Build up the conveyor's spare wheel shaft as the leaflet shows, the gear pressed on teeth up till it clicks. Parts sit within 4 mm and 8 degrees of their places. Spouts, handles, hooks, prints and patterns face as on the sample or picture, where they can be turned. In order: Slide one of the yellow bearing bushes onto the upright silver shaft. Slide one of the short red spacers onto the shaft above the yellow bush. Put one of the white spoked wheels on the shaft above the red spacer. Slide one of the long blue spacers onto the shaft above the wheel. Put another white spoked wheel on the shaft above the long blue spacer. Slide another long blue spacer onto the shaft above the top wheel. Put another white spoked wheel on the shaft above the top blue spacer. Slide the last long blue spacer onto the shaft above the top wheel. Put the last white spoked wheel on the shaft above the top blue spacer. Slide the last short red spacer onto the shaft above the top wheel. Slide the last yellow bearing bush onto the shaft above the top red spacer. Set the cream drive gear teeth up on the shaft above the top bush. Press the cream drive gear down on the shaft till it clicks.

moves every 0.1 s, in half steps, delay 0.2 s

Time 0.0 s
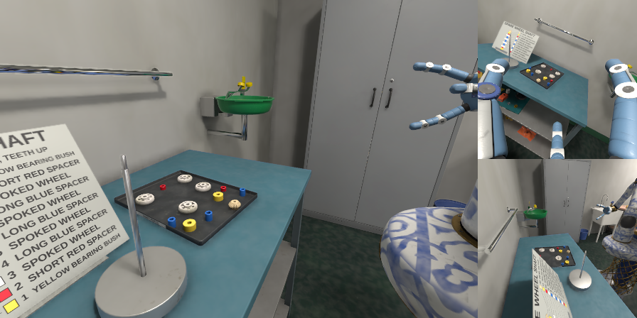C519 R607507382401508515516518597142t500418647i571541647m429541647e641439329

hold
R500498500t500506500i495497500m505497500
R500494500t500512500i490494500m510494500
R500494500t500511500i490494500m510494500
R500496500t500509499i491495499m509495499
Rt500506500i491495500m509495500
Rt500505500i490495500m510495500
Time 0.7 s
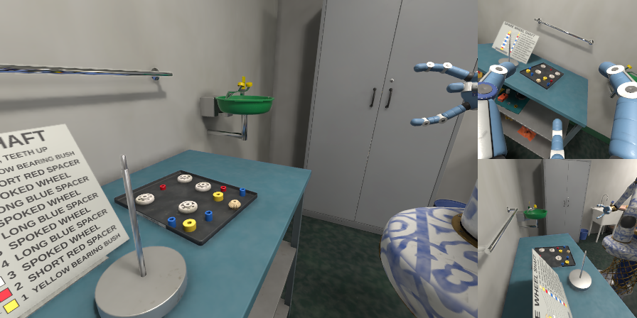C519 R607506382401508515516518597126t500429647i562535647m438535647e640438329

Rt500506500i490494500m510494500
Rt500507500i490494500m510494500 B502498501
Rt500508500i490494500m510494500 B509493504
Rt500508500i490494500m510494500 B518485509
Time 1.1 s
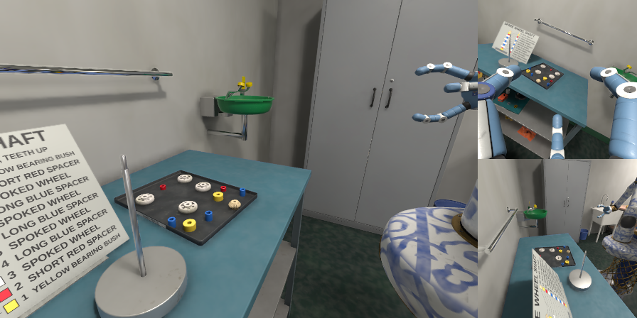C519 R607506382401508515516518597105t500436647i551529647m449529647e640438329

Rt500508500i490494500m510494500 B528477514
Rt500508500i490494500m510494500 B536471518
Rt500509500i489494500m511494500 B541467521
Rt500510500i489494500m511494500 B545464523
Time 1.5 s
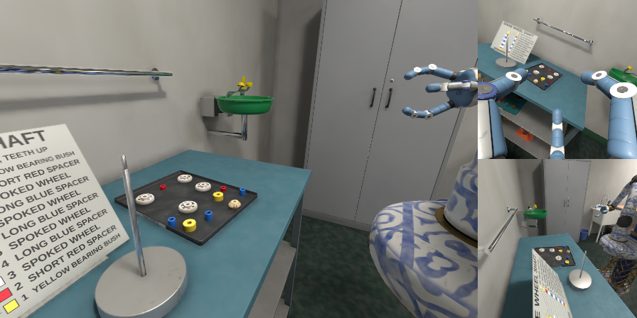C519 R603506391401508513514518597080t500446647i539522647m461522647e637438339

Rt500512500i495497500m505497500 B547462524
R499500501t500512500i495497500m505497500 B547463524
Rt500512500 B545465523
Rt500503499i495497498m505497498 B541468520
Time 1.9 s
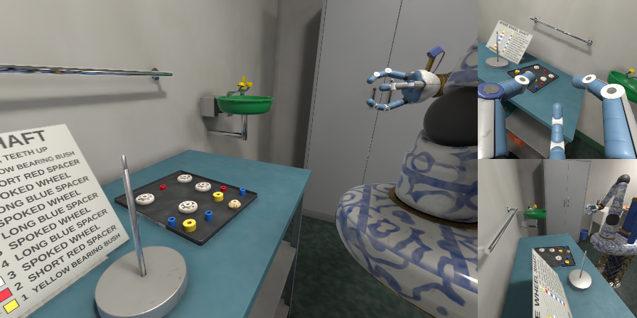C519 R591506414401508506507518598054t500458647i527516647m473516647e628438364

Rt500511496i484490493m517490493 B534472517
Rt500504500i499500500m501500500 B526479513
Rt500507499i494496498m506496498 B517486509
Rt500497502i508505503m492505503
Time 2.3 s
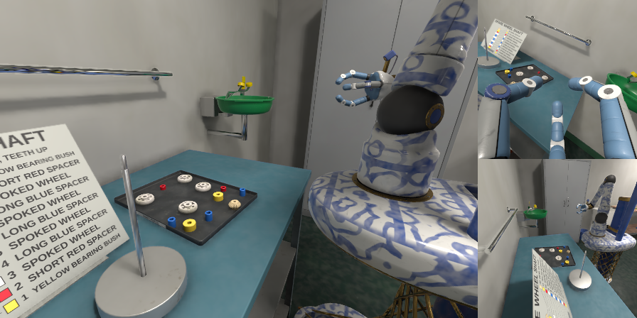C519 R578506434400508500501518598037t500469646i521512645m479512645e619438386

Rt500499501m494503502
hold
hold
hold
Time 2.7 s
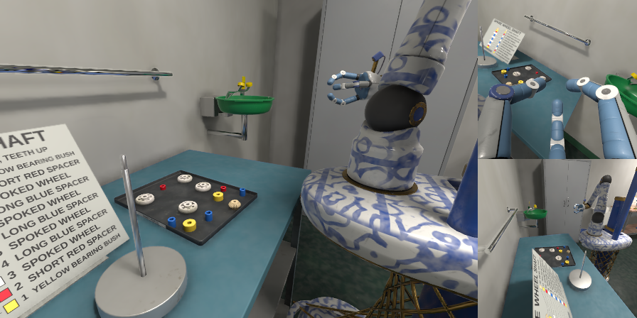C519 R575506438400508498499518598036t500472646i522513646m479512646e616438391

hold
hold
hold
R497502500
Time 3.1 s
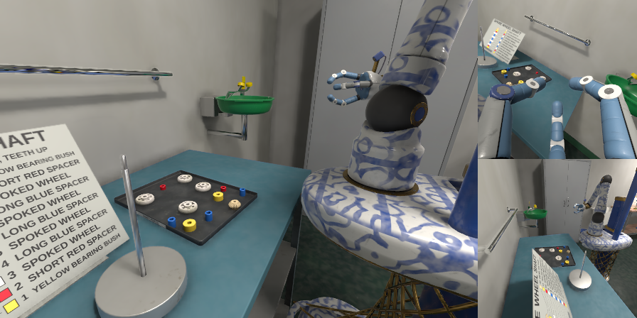C519 R575506438400508498500518598040t500472646i524514646m476514647e616438391

R493504501500498500500
R490508501500496497500
R487510501500494497500e493500516
R483512503500494497500e490500521
R479516504500492497500e490502521
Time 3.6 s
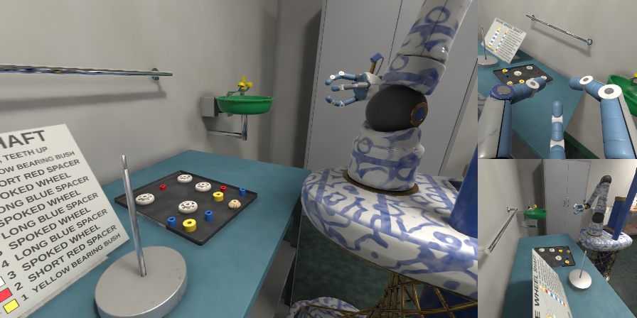C519 R574508438401509496498518598040t500472646i524514646m476514647e617439392

R476518501500490494500e490504521
R475520500500490494500e487502524
R469524500500488494500e484502527
R466526500500486492500e481504530
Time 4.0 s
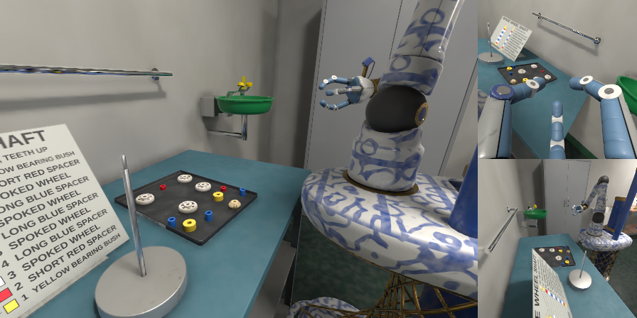C519 R569511439401512489492518598040t500472646i524514646m476514647e615439397

R463528497500486492500e477502531
R460532494501484490500e473502532
R459534493501482490500e469504534
R458536488503482489500e463504534
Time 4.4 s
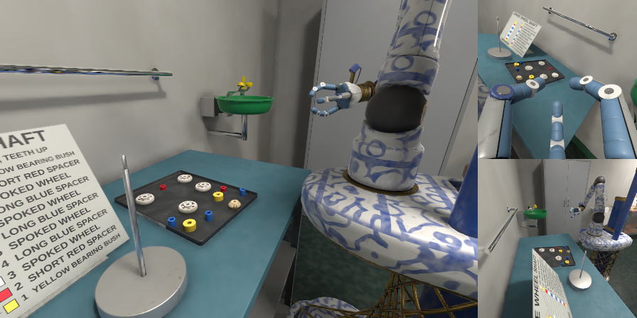C519 R561518438404517479483519597040t500472646i524514646m476514647e611440404

R455538486504480487500e456504532
R455542483504478487500e452504531
R455542480504478484500e446506528
R455544477506476483500e440504525
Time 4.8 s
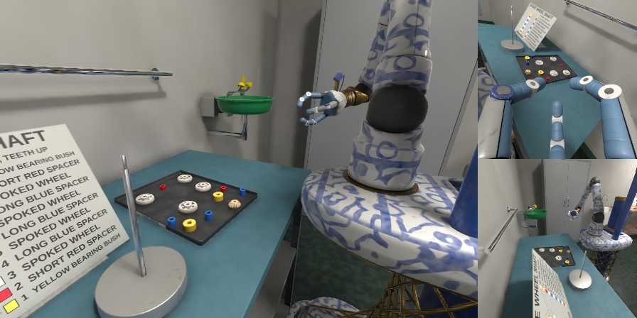C519 R553525435409524467472519594040t500472646i524514646m476514647e603441411

R456544473507474484500e436506521
R459546470510472484500e431506515
R461546469511472483500e428504510
R462546467511472483500e424504502
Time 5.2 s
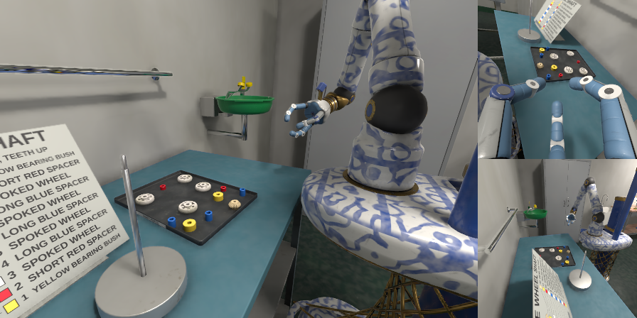C519 R542537429421537451455519587040t500472646i524514646m476514647e591443418

R466546466514470483500e421506494
R469544463517468483500e419504484
R472542463517468483500e421504477
R475540466518466485500e421506469
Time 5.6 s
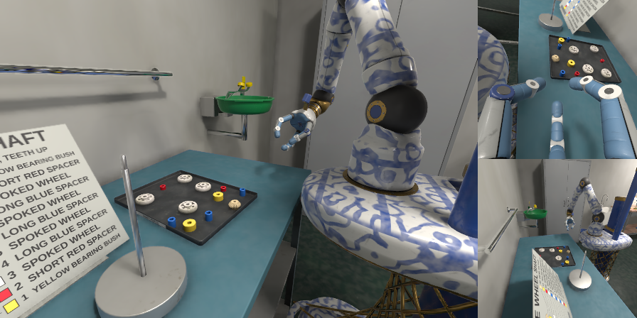C519 R535548421439551439439518577040t500472646i524514646m476514647e574444419

R476538467520464486500e424506460
R478536469523464486500e427504452
R480532472524464487500e432504443
R480528474524464490500e439504436
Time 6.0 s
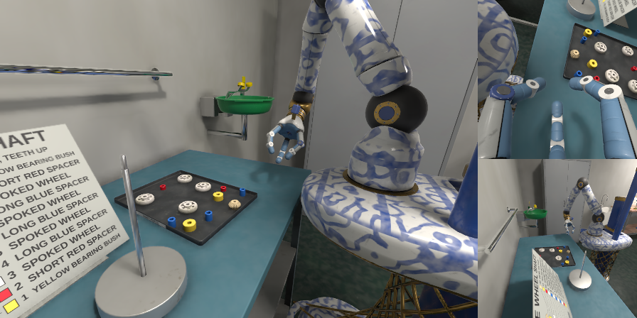C519 R530557414463566435422516561040t500472646i524514646m476514647e557446413

R480524474525464492500e445504430
R480520477527464493500e452502426
R480516480527464496500e459502422
R479512482525464497500e468504422
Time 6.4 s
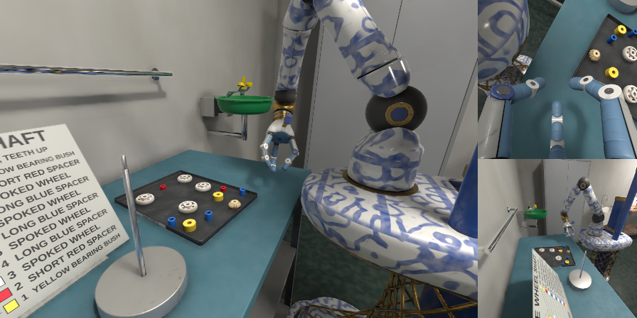C519 R527563408485580442410513541040t500472646i524514646m476514647e543447400

R476508482524466499500e476504419
R475504483525466500500e485504419
R473500484524466502500e492502421
R473496484523468503500e498502424
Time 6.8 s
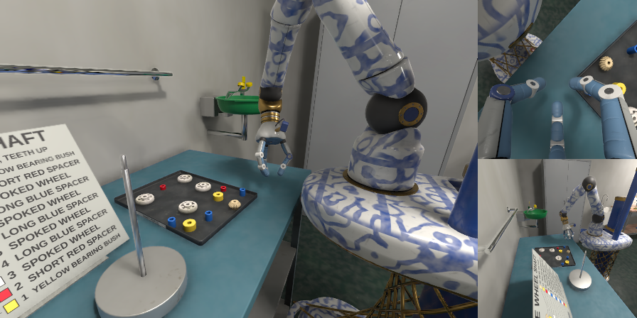C519 R522566405500590456402509517040t500472646i524514646m476514647e536448383

R473494484521470504500e503502426
R472492483521472504500e510502431
R472490483520472506500e514502435
R473488481518474507500e517502441
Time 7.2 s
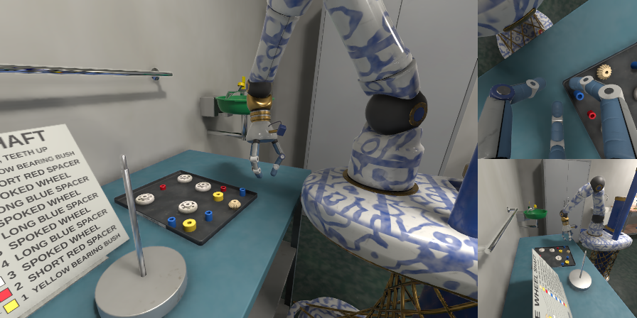C519 R516565402507596473400505495040t500472646i524514646m476514647e535448367

R475488483516476507500e519502445
R477488483516478507500e520502452
R477488483513480507500e520500458
R480488483511484506500e519500465
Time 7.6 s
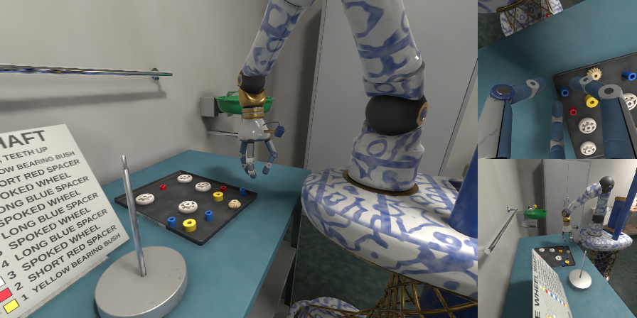C519 R510562398506599488403502476040t500472646i524514646m476514647e538449353

R483488486510486504500e520502469
R484488487508488506500e517502475
R486490489506490506500e514500480
R492494491504492504500e511500486
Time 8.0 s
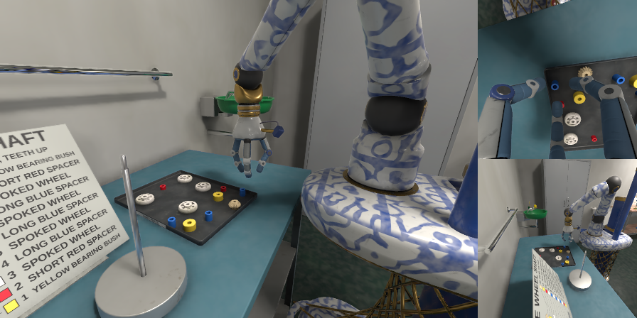C519 R506559395502600496407501464040t500472646i524514646m476514647e543449345

R494496494504494501500
R497496497
R499498499
hold
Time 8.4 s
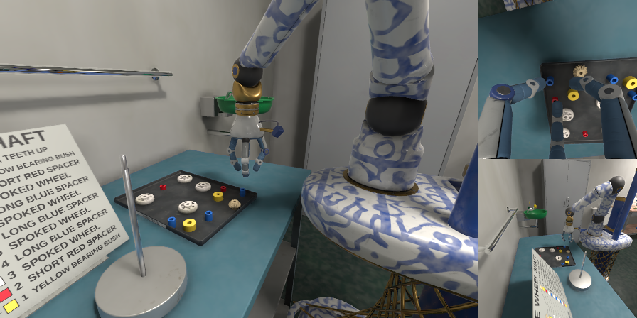C519 R504558394500600500409500459040t500472646i524514646m476514647e545449341

hold
R484506504501500504500
R465512510501500510500
R448518512501500513500
R439524512503500511500e460522508
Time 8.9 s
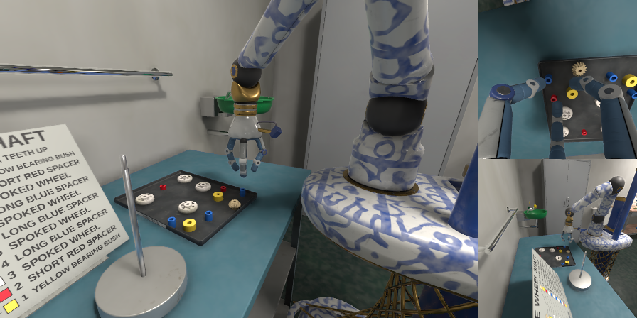C519 R501559394498600501409499459040t500472646i524514646m476514647e545449341

R442532512501500501500e443540503
R452538511499500490500e435552505
R472536508497500489500e449544505
R490530504497500494500
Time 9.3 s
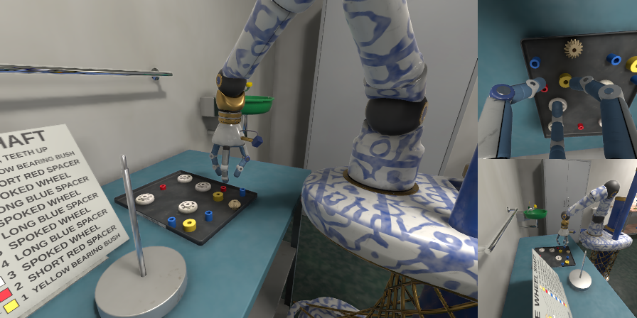C519 R489565397495600502409496459040t500472646i524514646m476514647e536455343

R499516499499500499500
R500504500
hold
hold
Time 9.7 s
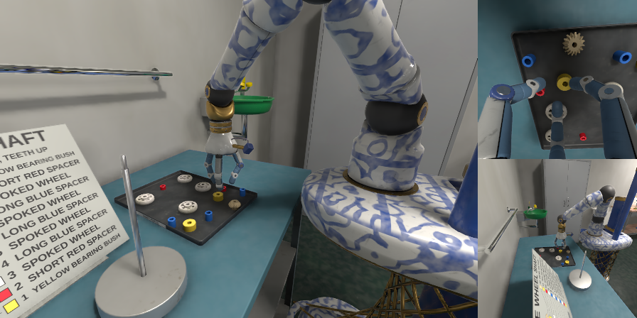C519 R487570397500600500409500459040t500472646i524514646m476514647e528462344

hold
R496504496
R490510493
R484516493
R484518493
R490512493
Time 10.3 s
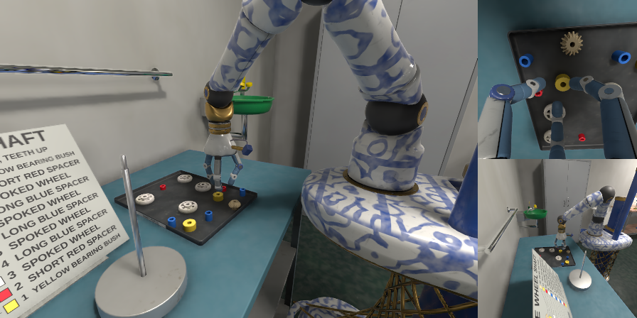C519 R486571396500600500409500459040t500472646i524514646m476514647e527462344

R497504497
R500500500
hold
hold
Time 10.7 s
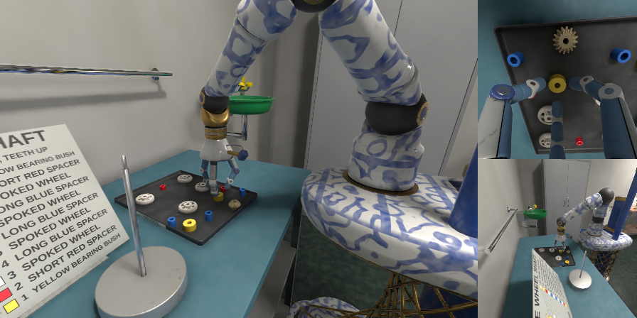C519 R484574395500600500409500459040t500472646i524514646m476514647e526464344

hold
R503502500
R503506500
R500510500
R500512500
R500510500
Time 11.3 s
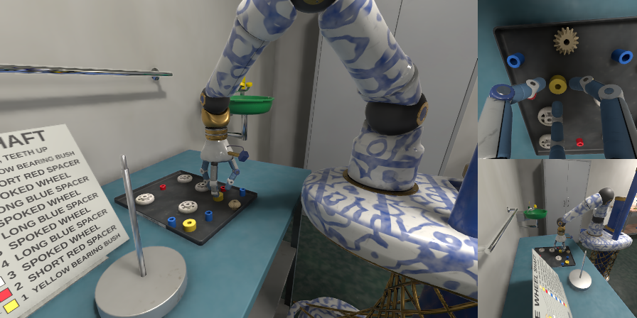C519 R484575395500600500409500459040t500472646i524514646m476514647e525465344

R500510500
R500510500
R500510500
R500510500
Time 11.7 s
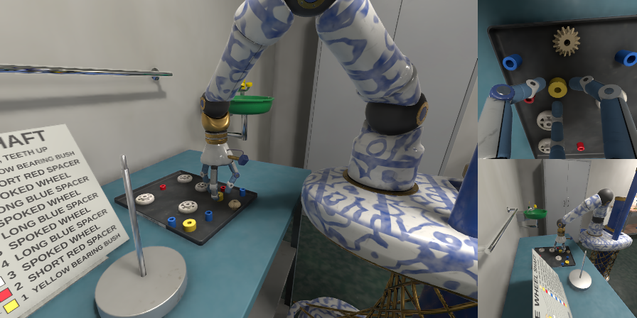C519 R484577395500600500409500459040t500472646i524514646m476514647e524466344

R500510500
R500508500
R500506500e496508496
R500504500
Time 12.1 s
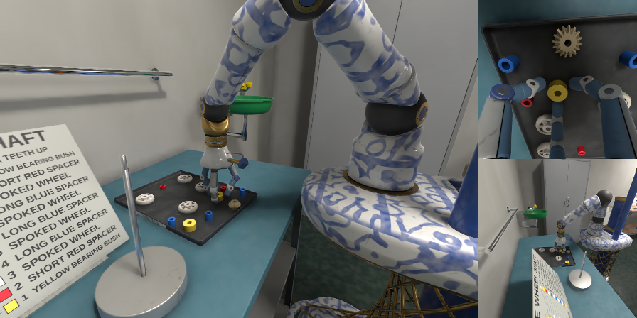C519 R484580395500600500409500459040t500472646i524514646m476514647e523467345

R500498500
R501498499
hold
hold
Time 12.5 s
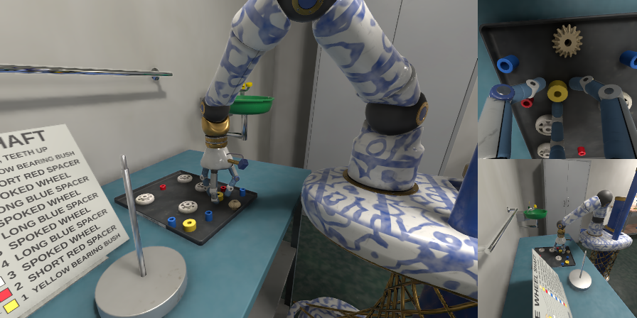C519 R484580395500600500409500459040t500472646i524514646m476514646e523468344

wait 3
R500498500t500503500i498499500m502499500
Rt500505500i496498500m504498500
Rm504498500
Rt500505500i496498500m504498500
Rt500505500i496498500m504498500
Rt500505500i496498500m504498500
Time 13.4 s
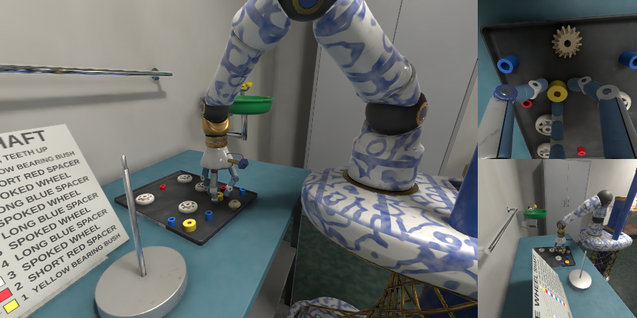C519 R484580395500600500409500459033t500476646i522513646m479512647e523467344

Rt500505500i496498500m504497500
Rt500503499i497498499m504497498
Rt500508496i489493494m512493494
Rt500514492i482489489m519489489
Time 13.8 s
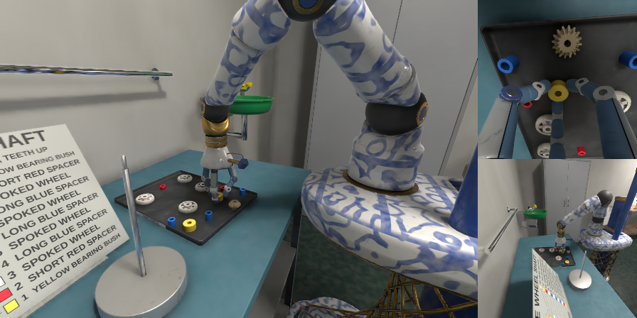C519 R484580395500600500409500459026t500481647i519511647m482511647e523467344

R501498501t500516491i480488488m520489488
R501492501t500515492i481489489m519489489
R500482500t500514493
R500470500
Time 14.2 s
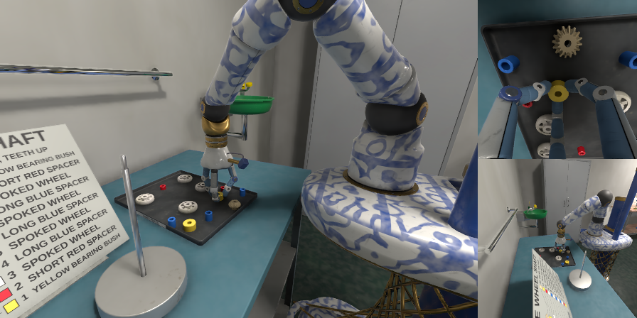C519 R484579395500600500409500459023t500482646i518510646m483510646e523467344

R500462500
R501474501
hold
hold
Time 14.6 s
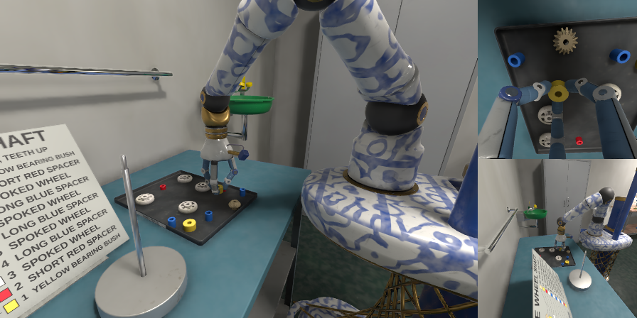C519 R484573395500600500409500459023t500482646i518510646m483510646e526464344

hold
R494480489
R489460477499498504500
R482444462499496513500
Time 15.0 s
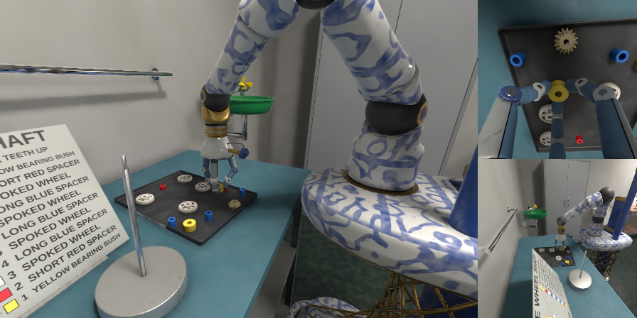C519 R484572395500600500409500459023t500482646i518510646m483510646e526463344

R476434450496496521500
R473430442493494527500e572446496
R473432442491492531500e574446506
R475436440490490532500e575446519
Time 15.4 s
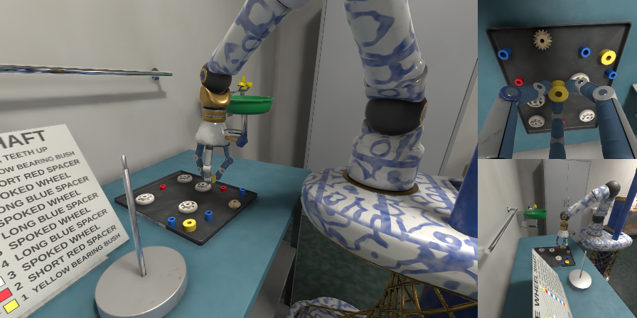C519 R479559386488599497410488457023t500482646i518511646m483510646e536455342

R475436440487490532500e571450529
R475434438487488527500e564458530
R473430433490486521500e554468523
R473430433494486511500e540484503
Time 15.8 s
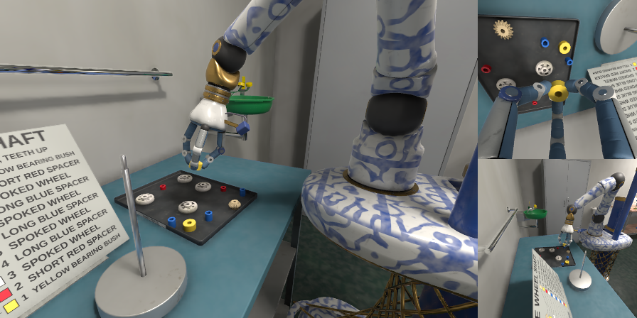C519 R473545372466593488419464453023t500482646i518511646m483510646e552444345

R473430431499486499500
R473430431506486486500
R473430431511488477500
R475434432514490472500
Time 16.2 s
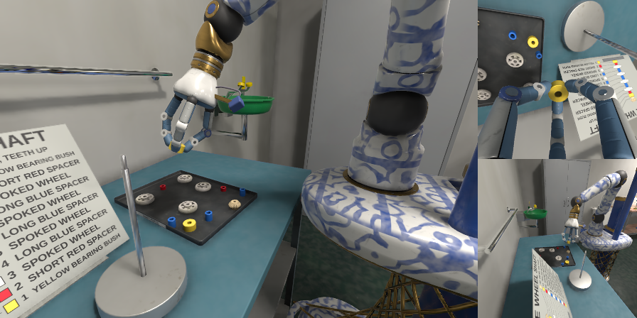C519 R467529357463591482427460445023t500482646i518510646m483510646e561440346

R478438432516490470500e449546455
R478442429516492470500e439552462
R478446424517494472500e429556471
R478458424514494477500e429556483
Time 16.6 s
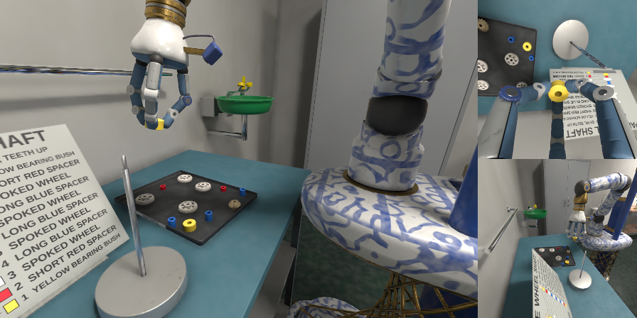C519 R463515341484598490425481436023t500482646i518511646m483510646e554447336

R479472428510496484500
R485488445504498490500
R490500467
R494504483499500499500
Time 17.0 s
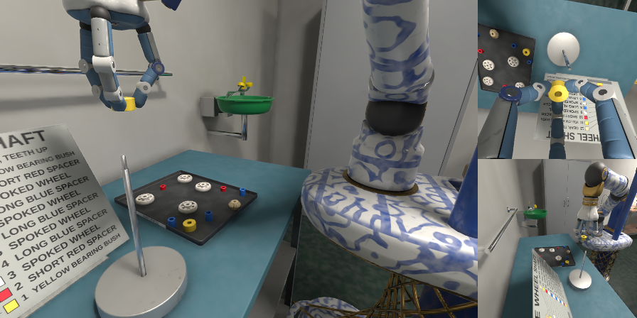C519 R459507327498600500426498432023t500482646i518511646m483510646e540459331

hold
Rm519491490
hold
R500500500
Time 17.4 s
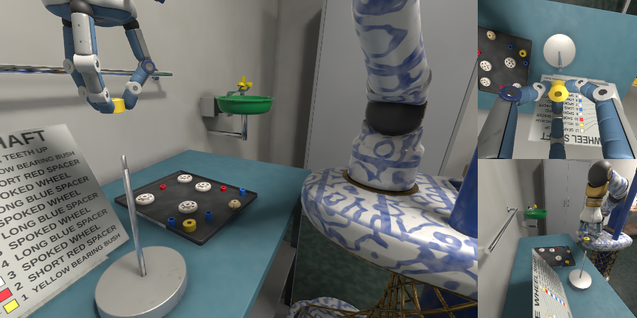C519 R458507322500600500427500432023t500482646i518511646m483510646e537462332

hold
hold
hold
R501506499
R504512496
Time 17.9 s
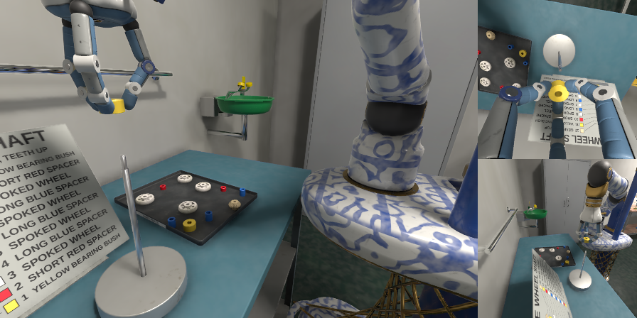C519 R458507322500600500427500432023t500482646i518510646m483510646e536462332

R506520494
R506526494
R507534496
R506540494
